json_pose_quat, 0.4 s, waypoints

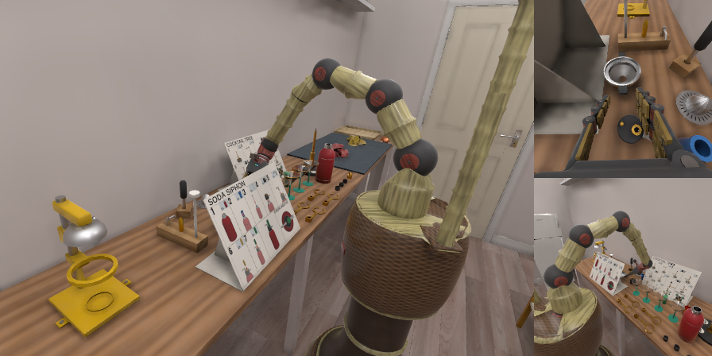R 616 -174 89, 29 66 -70, 92 -39 1, 53. Base. Camera 442 913 652, 7 -92 -39, -99 -10 7
{"arm": {"position": [0.616, -0.174, 0.089], "rotation": [0.212, -0.768, -0.508, -0.326], "gripper": 0.053}, "base": [0.000, 0.000, 0.000]}

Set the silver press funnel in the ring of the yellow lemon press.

{"arm": {"position": [0.628, -0.143, 0.060], "rotation": [0.213, -0.769, -0.508, -0.325]}}
